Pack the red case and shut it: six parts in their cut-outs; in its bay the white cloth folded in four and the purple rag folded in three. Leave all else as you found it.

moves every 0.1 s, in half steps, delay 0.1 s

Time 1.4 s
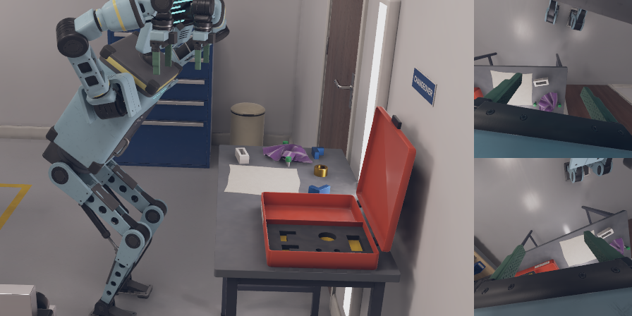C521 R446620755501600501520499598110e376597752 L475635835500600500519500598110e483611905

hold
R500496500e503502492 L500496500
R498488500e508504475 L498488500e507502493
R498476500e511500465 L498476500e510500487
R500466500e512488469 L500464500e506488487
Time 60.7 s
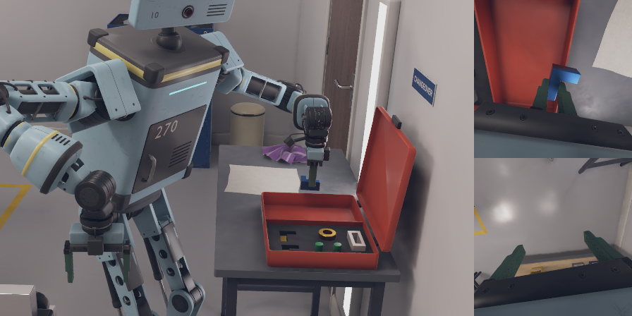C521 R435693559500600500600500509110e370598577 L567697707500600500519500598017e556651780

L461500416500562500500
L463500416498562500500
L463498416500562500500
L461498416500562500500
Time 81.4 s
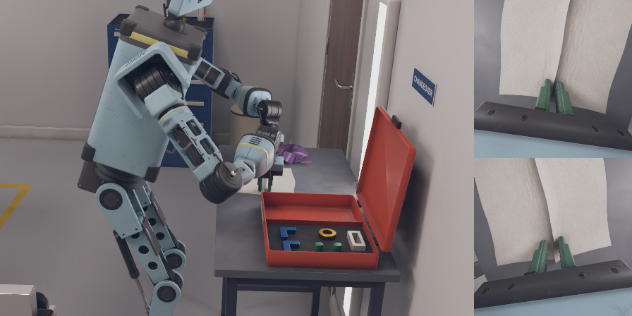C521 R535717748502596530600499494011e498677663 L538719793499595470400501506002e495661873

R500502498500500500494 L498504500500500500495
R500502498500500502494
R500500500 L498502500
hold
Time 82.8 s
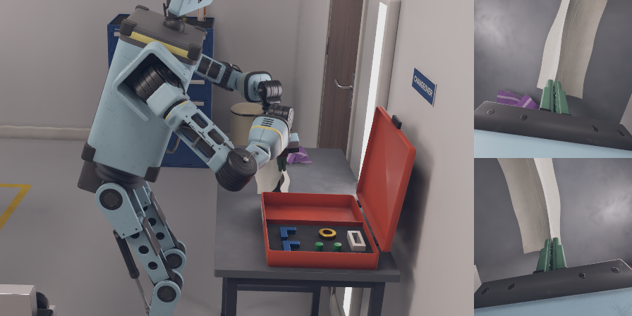C521 R553696751512594531598484513002e511665667 L547698796519594472402516487002e497654877

R595476529504458486500e539468542 L530476516504458484500
R595482531504458486500e538466548 L531480512504456484500
R594480533506458485500 L531480510506456487500
R592480537508458485500 L531480508508458487500
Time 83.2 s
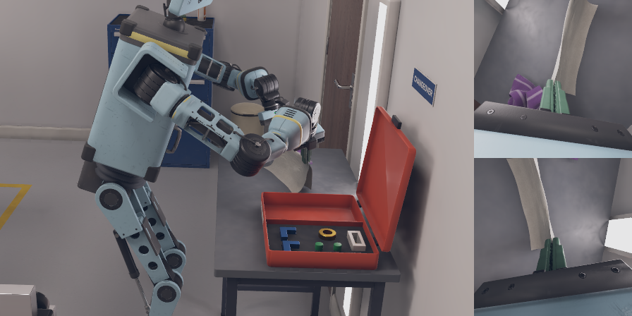C521 R574691758510592538587473542002e520658678 L554693799536592485414527458002e498655875

R590482537508458487500 L532482504508458487500
R584492534510456485500 L527492496510456485500
R569508526513460482500 L518506486514460484500e536516446
R526534500514476484500 L496530473514474484500e531508454
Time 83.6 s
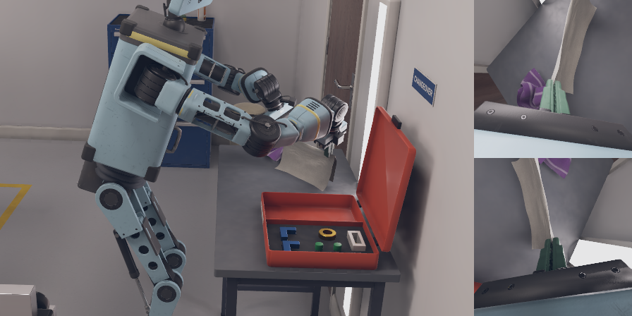C521 R591689766506588548566460564002e526649692 L559692798548588505434540436002e505657866

R483552473512490487500 L475548464514490488500e525500465
R463556459510498489500 L463554461509498491500e522496471
R459550458507500493500 L459552458507500495500e522494469
R457548458505500497500 L459548458505500497500e525494463
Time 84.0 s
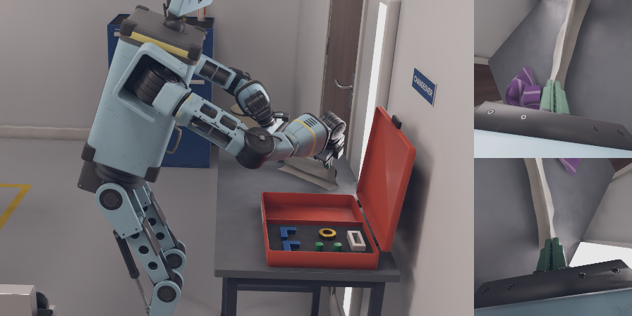C521 R586700758511583554560451563002e519660680 L553702789554583514440550437002e510657858

R457546458505500497500 L459544458e528492457
R458546456 L457544458502500498500e526494455
R459536458502500498500 L461538458502500498500e527492449
R463530463 L465530463e523492451
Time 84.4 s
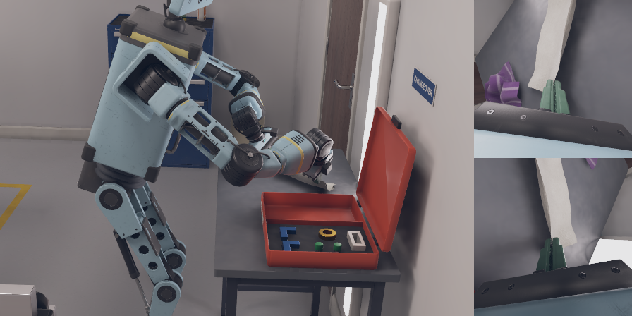C521 R577709749513582556558448562002e510667668 L544711780556581516442552438002e516655848

R466524467 L468524469502500500500e518494458
R482510481 L482512483e509496475
L493504495
hold
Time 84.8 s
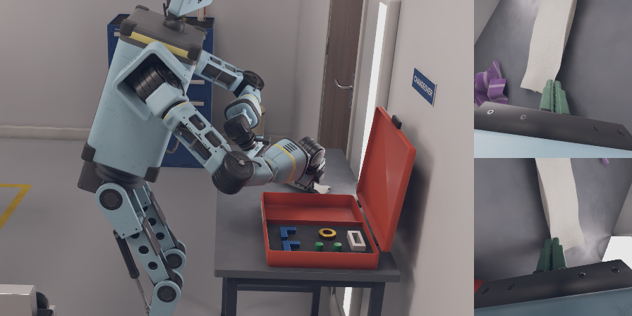C521 R573712744513581557559448562002e506669663 L540715776556581516442553438002e519654842

R500500500
hold
R498500500500500500528 L500502500500500500528
hold
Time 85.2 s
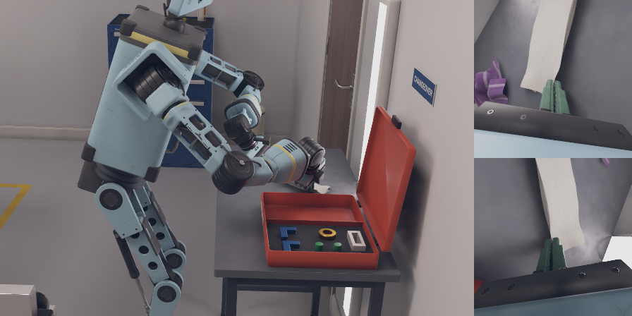C521 R572712744513581557559448562006e506669663 L540715776556581516442553438010e519654842

hold
hold
R499500496 L498498498498500502500
R484490482493500507500 L482490481493500507500e512480489
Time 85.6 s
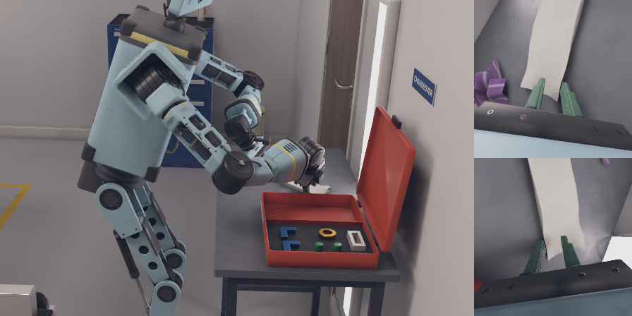C521 R572712744513582556559448562030e506669662 L539715776556582516441552438030e518655843

R470476470484500514500 L470476468486500514500e522462489
R479446479474504525500 L483448479474502525500e514448530
R493430495469508534500 L502430500467508534500
R493432507475524533500 L530436518470528528500
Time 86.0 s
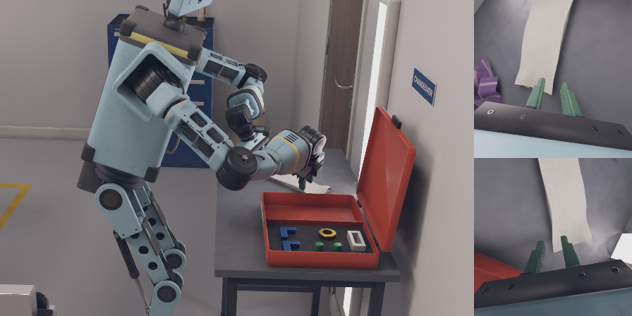C521 R568702740500591542567470567030e513661663 L536705772541591500433530432030e521645849

R479458507486544526500 L547458525477546519500
R471478504496554518500 L554474522483556510500
R469486504500556512500 L555484514487560506500
R470492514505558511500e477526489 L555492510489560505500
